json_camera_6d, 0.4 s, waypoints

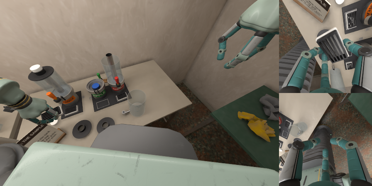R 286 -105 296, 0 59 81, 50 70 -51, 32, tips 0 -24 147, 21 12 146, -21 12 146. L -457 128 488, 0 59 81, -59 -65 47, 40, tips 0 59 147, 8 -9 148, -9 -9 148. Base. Camera 1531, 0 -59 -81
{"right": {"position": [0.286, -0.105, 0.296], "rotation": [0.869, -0.400, 0.292, 0.495, 0.704, -0.509], "gripper": 0.032, "thumb": [0.000, -0.024, 0.147], "index": [0.021, 0.012, 0.146], "middle": [-0.021, 0.012, 0.146]}, "left": {"position": [-0.457, 0.128, 0.488], "rotation": [-0.805, 0.477, -0.353, -0.593, -0.651, 0.474], "gripper": 0.040, "thumb": [0.000, 0.059, 0.147], "index": [0.008, -0.009, 0.148], "middle": [-0.009, -0.009, 0.148]}, "base": [0.000, 0.000, 0.000]}

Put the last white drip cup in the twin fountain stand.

{"right": {"position": [0.286, -0.105, 0.297], "rotation": [0.869, -0.400, 0.293, 0.496, 0.703, -0.510], "gripper": 0.032, "thumb": [0.000, -0.024, 0.147], "index": [0.021, 0.012, 0.147], "middle": [-0.020, 0.013, 0.146]}, "left": {"position": [-0.322, 0.070, 0.563], "rotation": [-0.876, 0.389, -0.286, -0.483, -0.706, 0.518], "gripper": 0.024, "thumb": [0.000, 0.048, 0.147], "index": [0.009, -0.003, 0.147], "middle": [-0.010, -0.004, 0.148]}, "base": [0.000, 0.000, 0.000]}
